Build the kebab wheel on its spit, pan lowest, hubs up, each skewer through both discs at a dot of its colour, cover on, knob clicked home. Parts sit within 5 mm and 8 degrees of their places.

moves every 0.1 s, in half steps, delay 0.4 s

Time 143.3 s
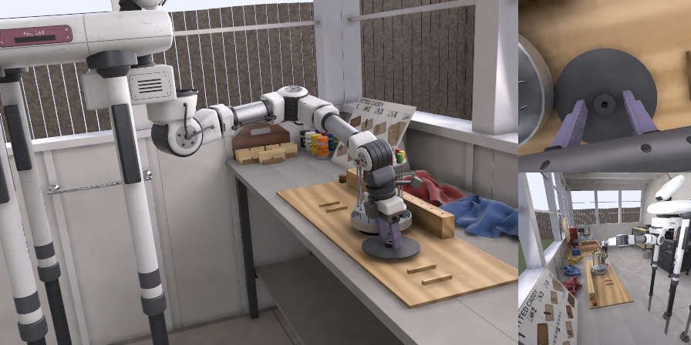C515 R572626526516599505528501404050e522543599

hold
hold
hold
hold
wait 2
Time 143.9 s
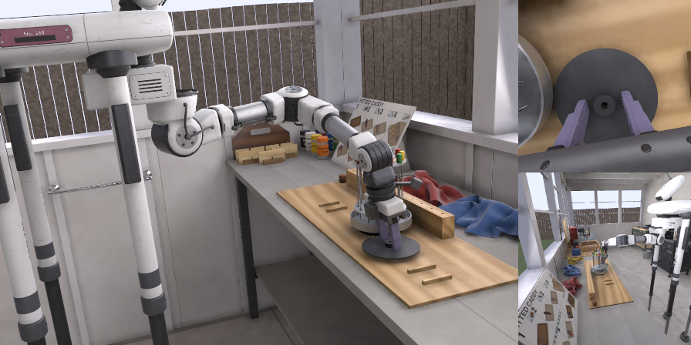C515 R572626526516599505528500404038e522543599

hold
R500494492
R499482484
R499458486
R500432492
R498410498
R500394500
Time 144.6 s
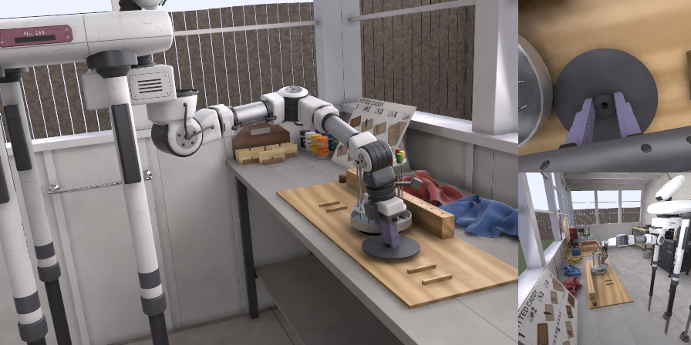C515 R572626525516599505528500404027e522543599

R500388500
R500388500
R500390500
R502390502
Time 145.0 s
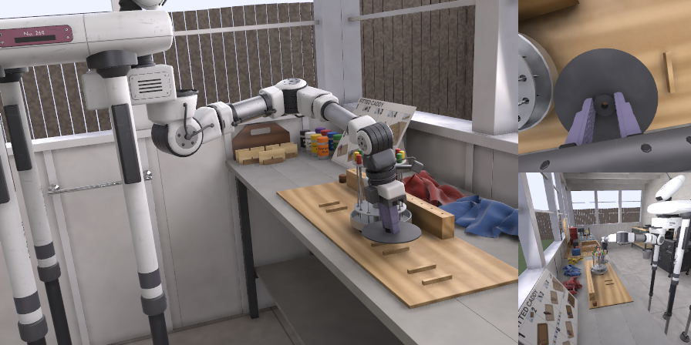C515 R572612523516599505528500404027e521536598

R501392514
R502400533e483484517
R505418562e479508537
R508440585e466504549
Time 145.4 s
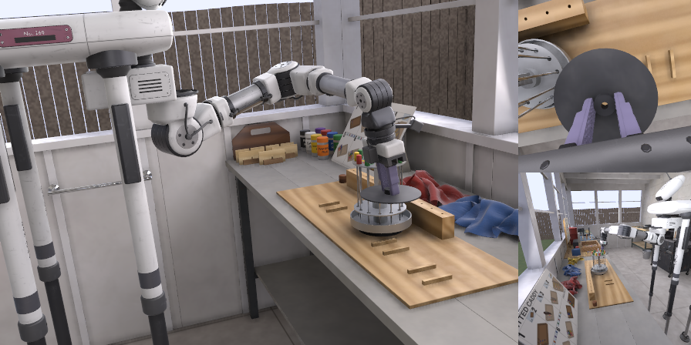C515 R572588523516599505528500404027e518524598

R509462601500498498500e455498557
R507478605
R507498605
R507512595
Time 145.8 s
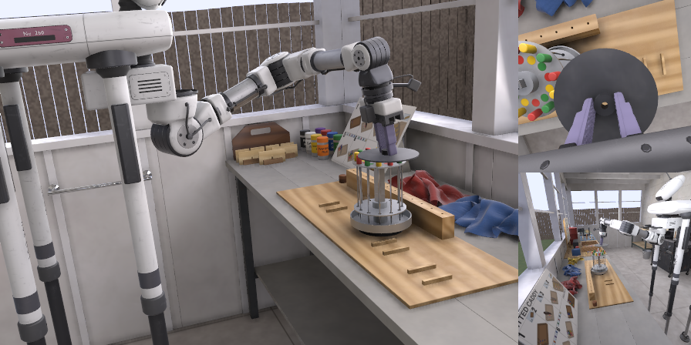C515 R573565533516599505528500404027e511519605

R505522568
R503524537
R501514514
hold
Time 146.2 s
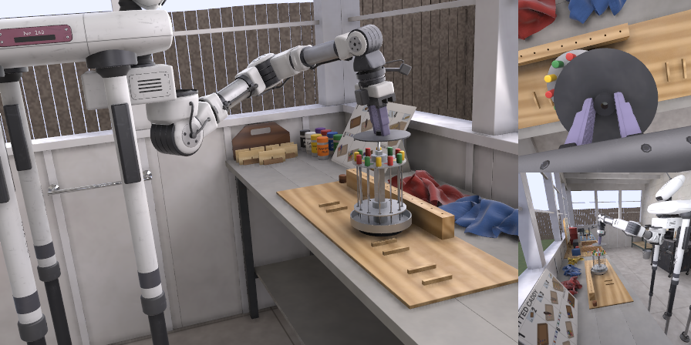C515 R574561553517598505529500404027e503520614

hold
hold
R500502500500500502500
R500504500501500506500
